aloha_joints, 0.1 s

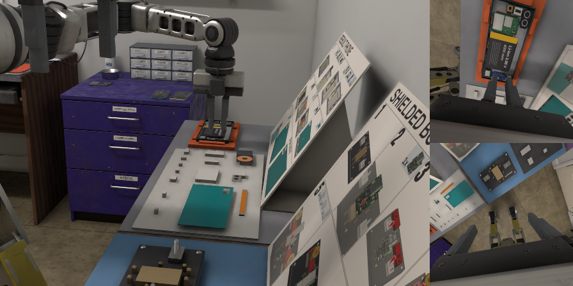R joints 122 20 -86 89 -59 104 -106, 384 -42 285, 0 0 -100, 0 -100 0, 110. L joints 66 97 -69 107 92 -86 -59, 322 486 48, 0 0 -100, 94 34 0, 18. Torso joints 351. Base. Camera 811 -517 394, -42 85 -33, 89 45 3
[1.148, 1.698, -1.196, 1.873, 1.612, -1.509, -1.035, 0.16, 2.135, 0.342, -1.503, 1.549, -1.031, 1.821, -1.846, 1.00, 0.351, 0.000, 0.000, 0.000]

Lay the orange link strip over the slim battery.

[1.153, 1.554, -1.153, 1.894, 1.568, -1.569, -0.879, 0.16, 2.134, 0.342, -1.503, 1.549, -1.031, 1.821, -1.847, 1.00, 0.351, 0.000, 0.000, 0.000]
